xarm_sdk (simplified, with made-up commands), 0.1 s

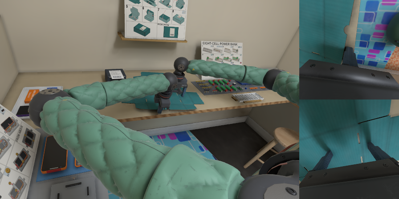R 800 -293 15, 0 0 -100, -40 -91 0, 110. L 697 -104 16, 16 -7 -98, -90 40 -18, 0. Base. Camera 122 426 600, 66 -51 -56, -54 -83 13
right.set_servo_cartesian([800.4, -293.2, 14.7, -180.0, -0.1, -23.8])
right.set_gripper_position(847)
left.set_servo_cartesian([696.5, -104.5, 15.5, -169.8, 0.1, -114.0])
left.set_gripper_position(0)
base.move(0.0, 0.0, 0.0)

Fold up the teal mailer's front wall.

right.set_servo_cartesian([799.7, -293.4, -2.8, -180.1, 0.0, -23.8])
right.set_gripper_position(850)
left.set_servo_cartesian([697.8, -104.7, 15.3, -169.7, 0.1, -114.0])
left.set_gripper_position(3)
base.move(0.2, 0.0, 0.0)
